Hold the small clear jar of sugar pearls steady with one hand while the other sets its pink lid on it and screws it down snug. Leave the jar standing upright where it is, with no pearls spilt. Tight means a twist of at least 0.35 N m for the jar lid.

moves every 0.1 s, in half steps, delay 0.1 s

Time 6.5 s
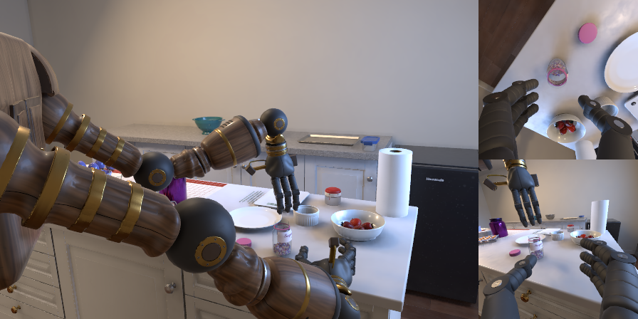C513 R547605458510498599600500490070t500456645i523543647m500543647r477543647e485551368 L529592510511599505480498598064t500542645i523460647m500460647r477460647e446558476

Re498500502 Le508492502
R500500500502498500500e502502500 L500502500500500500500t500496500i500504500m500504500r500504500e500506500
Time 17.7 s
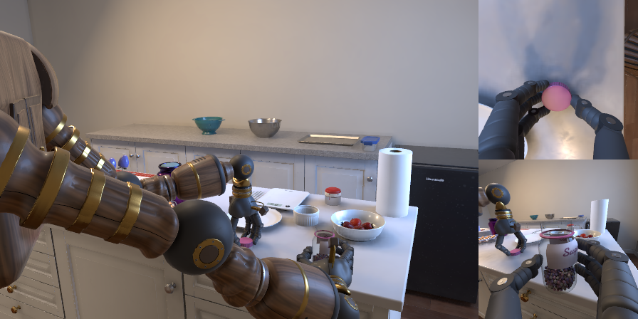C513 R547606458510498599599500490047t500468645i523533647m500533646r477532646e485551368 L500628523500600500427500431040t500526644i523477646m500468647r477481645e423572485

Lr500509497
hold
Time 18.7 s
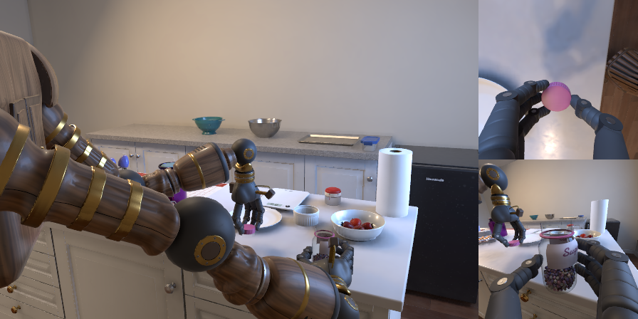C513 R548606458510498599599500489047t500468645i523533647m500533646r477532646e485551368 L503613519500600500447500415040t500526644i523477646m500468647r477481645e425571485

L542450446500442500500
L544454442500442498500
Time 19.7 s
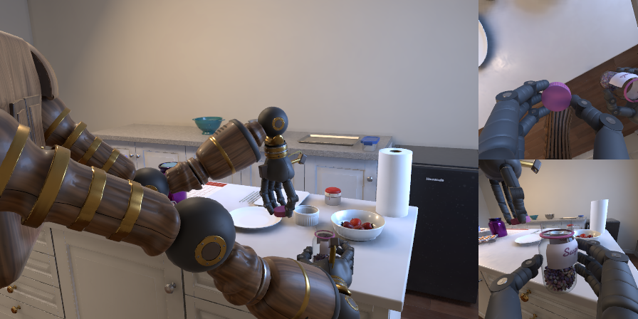C513 R548606458511498599599500489047t500468645i523533647m500533646r477532646e485551368 L527588486510599503554497416040t500526644i523477646m500468647r477481645e445564463

L545468438492442500500
L547476436492442504500
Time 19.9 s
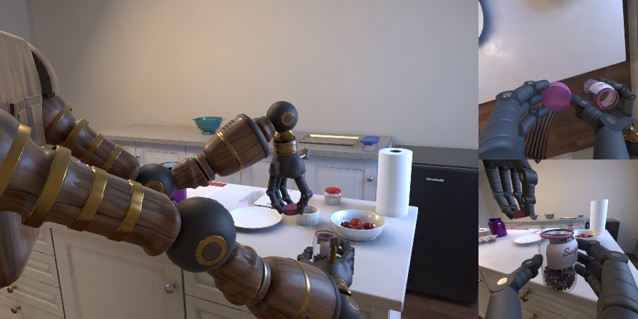C513 R548606458511498599599500489047t500468645i523533647m500533646r477532646e485551368 L533585480510599503571494430040t500526644i523477646m500468647r477481645e449561458

R498498502 L547486438492440506500
L544494442494440506500
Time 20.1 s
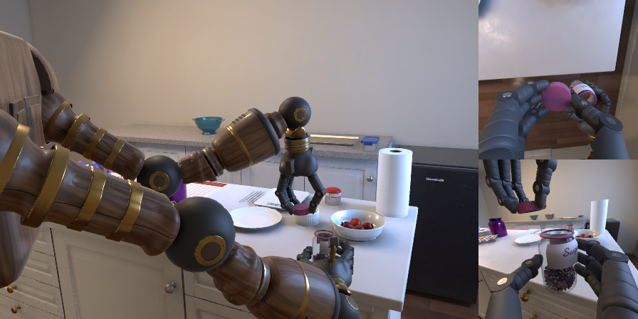C513 R548606458511498599599500489047t500468645i523533647m500533646r477532646e485551368 L538582472508600502585494448040t500526644i523477646m500468647r477481645e454555454

L540502450494444506500
L532504459496454506500
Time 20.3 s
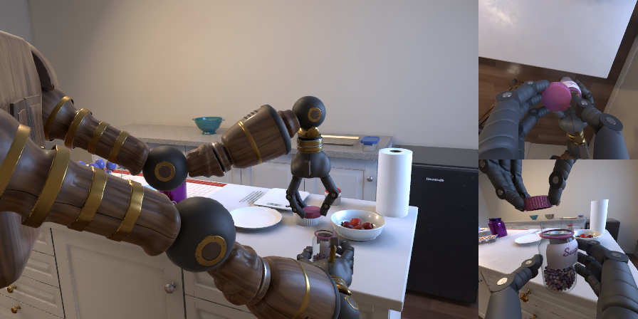C513 R548606458511498599599500489047t500468645i523533647m500533646r477532646e485550368 L543582466504600501595496469040t500526644i523477646m500468647r477481645e459549451

L525504467498468508500
L517504475498484504500
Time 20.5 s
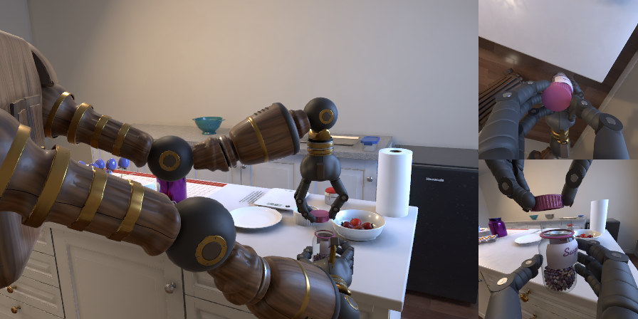C513 R548606458511498599599500489047t500468645i523533647m500533646r477532646e485550368 L546583462501600500599499485040t500526644i523477646m500468647r477481645e462543450

L511504484
L504502492
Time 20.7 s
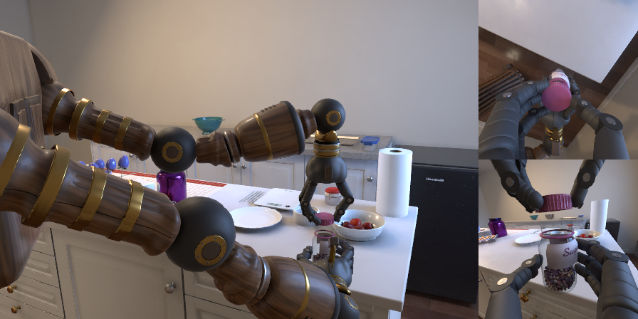C513 R548606458510498599599500490047t500468645i523533647m500533646r477532646e485550368 L548584459500600500599500489040t500526644i523477646m500468647r477481645e464539449

L500498498500500500500
R498498498 L496498498
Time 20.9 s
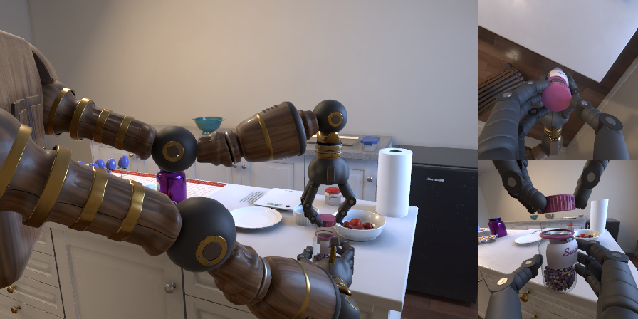C513 R548606458511498599599500489047t500468645i523533647m500533646r477532646e485550368 L549584459500600500599500489040t500526644i523477646m500468647r477481645e464538449

L498496498
L500498502
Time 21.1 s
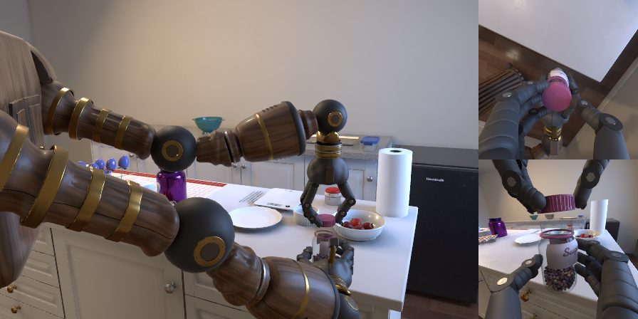C513 R547606458511498599599500489047t500468645i523533647m500533646r477532646e485551368 L548584458500600500599500489040t500526644i523477646m500468647r477481645e464538448

R500500502
hold
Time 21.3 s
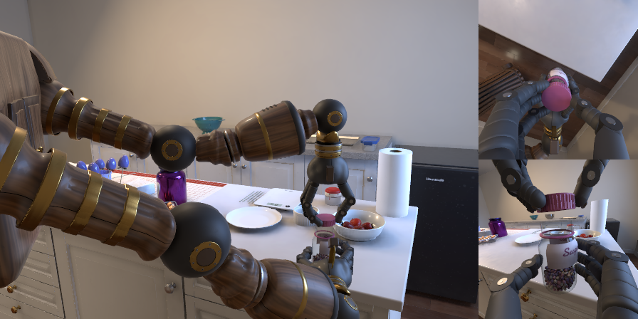C513 R548606458511498599599500489047t500468645i523533647m500533646r477532646e484552368 L549584458500600500599500489040t500526644i523477646m500468647r477481645e465538448

hold
hold
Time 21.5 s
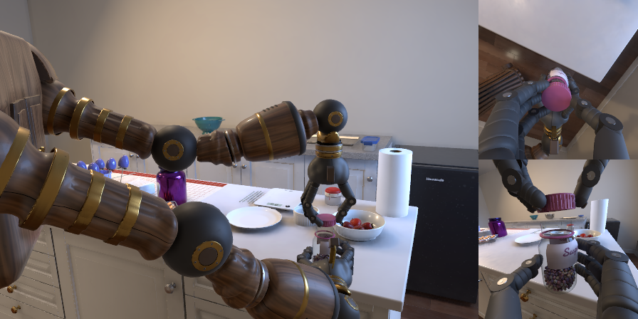C513 R548606458510498599599500490047t500468645i523533647m500533646r477532646e484552368 L549584459500600500599500489040t500526644i523477646m500468647r477481645e465538449

hold
L498498496
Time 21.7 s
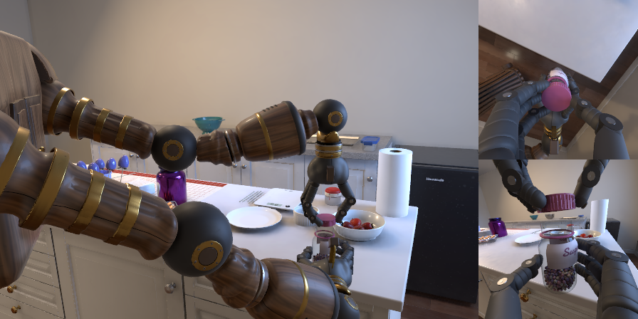C513 R548606458510498599599500490047t500468645i523533647m500533646r477532646e484552368 L549584459500600500599500489040t500526644i523477646m500468647r477481645e465538449

L496498494
hold
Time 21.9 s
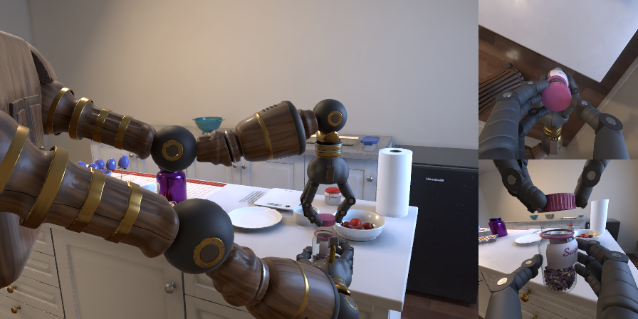C513 R548606458510498599599500490047t500468645i523533647m500533646r477532646e485551368 L549584458500600500599500489040t500526644i523477646m500468647r477481645e465538449

hold
hold
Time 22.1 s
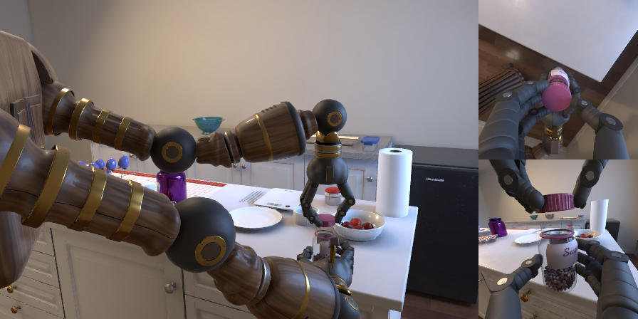C513 R548606458511498599599500489047t500468645i523533647m500533646r477532646e485551368 L548584458500600500599500489040t500526644i523477646m500468647r477481645e464539448

L500504500498500502500
L498510500496500504500
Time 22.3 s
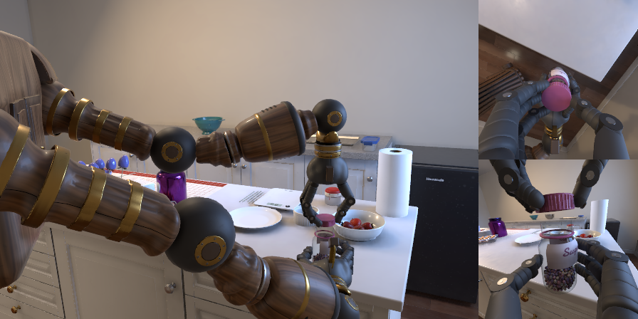C513 R548606458511498599599500489047t500468645i523533647m500533646r477532646e485551368 L548584458500600500599500489040t500526644i523477646m500468647r477481645e464539448

L498512500
L498510500
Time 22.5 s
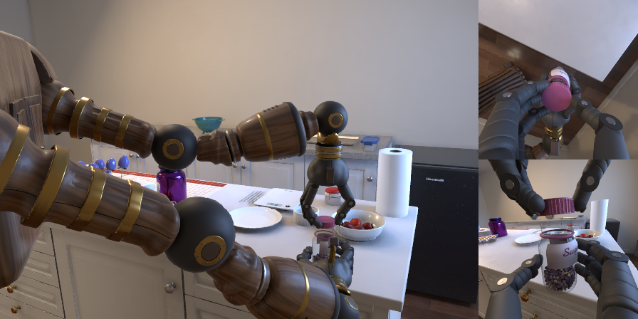C513 R548606458511498599599500489047t500468645i523533647m500533646r477532646e485551368 L548585458498600498599502489040t500526644i523477646m500468647r477481645e465537449

L498508500
L498508500
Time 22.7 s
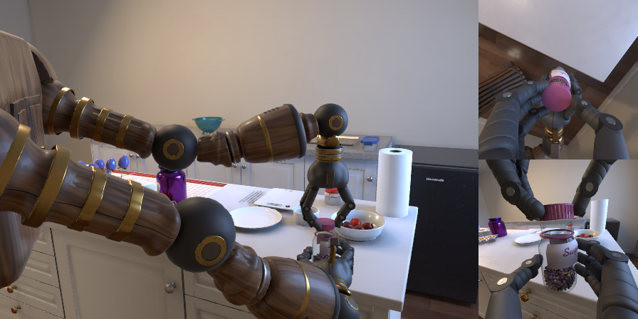C513 R548606458511498599599500489047t500468645i523533647m500533646r477532646e485551368 L548586458498600498599502489040t500526644i523477646m500468647r477481645e465537449

L498508500
L500508500
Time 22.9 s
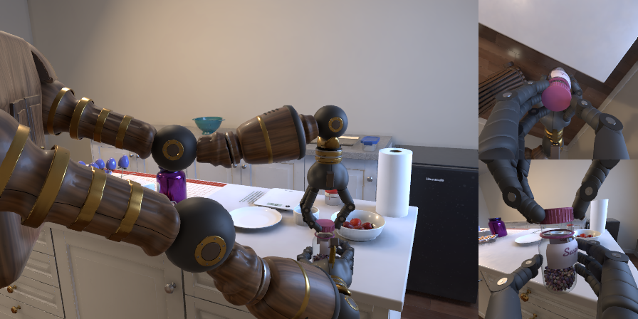C513 R548606458511498599599500489047t500468645i523533647m500533646r477532646e485551368 L548587458498600498599502489040t500526644i523477646m500468647r477481645e465538449

hold
hold
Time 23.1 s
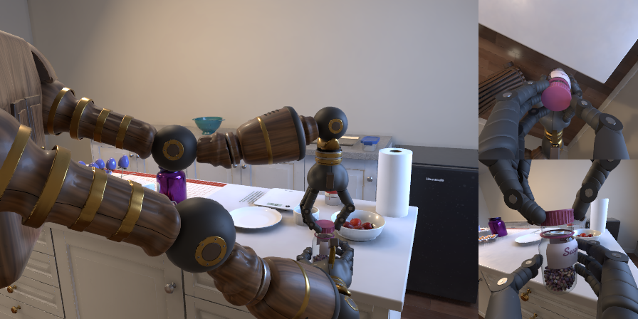C513 R547606458510498599599500490047t500468645i523534647m500533646r477532646e485551368 L548588459498600498599502489040t500526644i523477646m500468647r477481645e464538449

L498502498
L500504496
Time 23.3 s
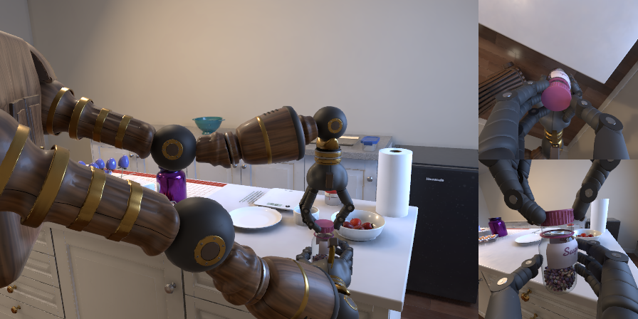C513 R547606458510498599599500490047t500468645i523533647m500533646r477532646e485551368 L548587459498600498599502489040t500526644i523477646m500468647r477481645e464538449

L500504496
L500500496
